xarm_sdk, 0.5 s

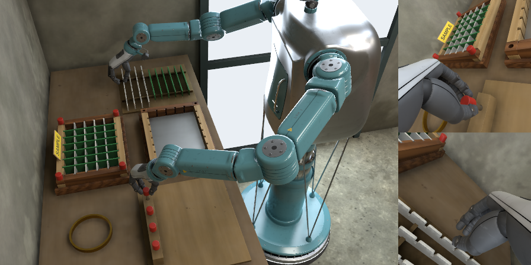R 696 -302 71, 0 0 -100, 99 13 0, 12, tips 15 33 124, 21 60 125, 4 60 125. L 593 302 88, 0 0 -100, -84 54 0, 14, tips 16 -31 124, 21 -60 125, 4 -59 126. Base. Camera 507 1091 1065, -7 -72 -69, -100 10 0
right.set_servo_cartesian([696.1, -302.0, 70.7, -179.9, -0.1, 97.3])
right.set_gripper_position(104)
right.move_thumb(14.8, 33.3, 124.1)
right.move_index(21.4, 59.9, 125.1)
right.move_middle(4.2, 60.3, 125.3)
left.set_servo_cartesian([592.9, 302.3, 87.9, 180.0, 0.2, -122.4])
left.set_gripper_position(121)
left.move_thumb(15.7, -30.9, 124.3)
left.move_index(20.7, -59.7, 125.0)
left.move_middle(3.8, -59.3, 125.5)
base.move(0.0, 0.0, 0.0)

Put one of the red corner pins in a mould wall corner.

right.set_servo_cartesian([695.8, -302.3, 70.8, -179.9, -0.1, 97.3])
right.set_gripper_position(108)
right.move_thumb(14.7, 32.4, 124.4)
right.move_index(21.5, 60.1, 125.2)
right.move_middle(4.2, 60.5, 125.4)
left.set_servo_cartesian([594.3, 233.6, 147.4, 180.1, 0.3, -123.7])
left.set_gripper_position(1)
left.move_thumb(15.5, -38.7, 122.4)
left.move_index(20.4, -55.9, 123.8)
left.move_middle(4.1, -55.6, 123.9)
base.move(0.0, -0.1, 0.0)
